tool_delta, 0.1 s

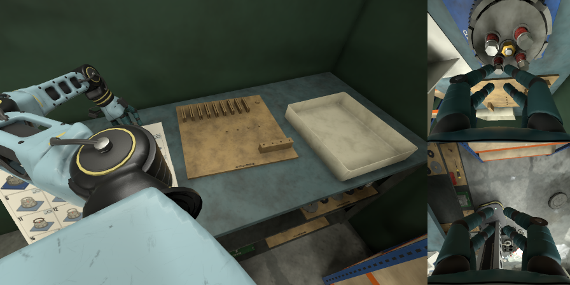R 462 367 -100, 0 100 0, 25 0 -97, 15, tips 19 -16 131, 19 15 131, -19 16 131, -19 -16 131. L -293 521 530, 38 92 3, -9 0 100, 15, tips 19 16 131, 19 -15 131, -19 -15 131, -19 17 131. Base. Head 58 49. Camera 641, 0 75 66, 100 0 0

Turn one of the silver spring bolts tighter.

R500501500500500500500t500500500i500500500r500500500 L500507498479499451495t500496500i500500501m500505500r500496500 B500500500 E499500
